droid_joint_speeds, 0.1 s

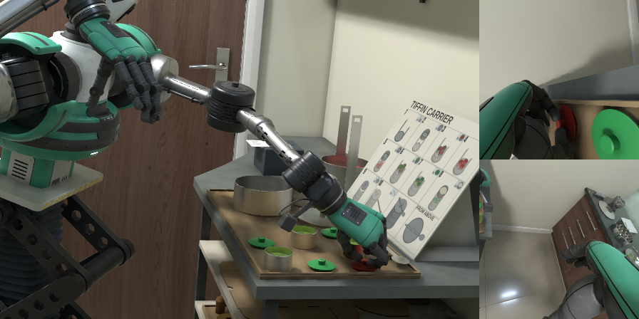R joints 121 100 -58 137 -81 103 -133, 327 -335 311, -1 0 -100, 98 -18 -1, 96, tips 15 -12 123, 21 106 124, 4 106 125, -13 107 122, -28 104 102. L joints 92 -5 -96 46 38 -68 34, 699 -19 16, 18 53 -83, -94 35 2, 3, tips 18 -33 105, 19 -57 106, 6 -44 71, -10 -40 64, -21 -39 58. Torso joints 185. Base. Camera 838 -1458 535, -26 94 -23, 95 29 8

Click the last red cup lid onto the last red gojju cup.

[0.01, 0.00, 0.01, 0.01, 0.01, 0.01, 0.01, 0.00, 0.000, 0.000, 0.000, 0.000, 0.000, 0.000, 0.000, 0.000, 0.000, 0.000, 0.000, 0.000, 0.000, 0.000, 0.000, 0.19, 0.22, 0.13, 0.41, 0.06, -0.29, -0.01, 1.00, 0.000, 0.000, 0.000, 0.000, 0.000, 0.000, 0.000, 0.000, 0.000, 0.000, 0.000, 0.000, 0.001, -0.010, -0.017, 0.000, 0.000, 0.000, 0.00]
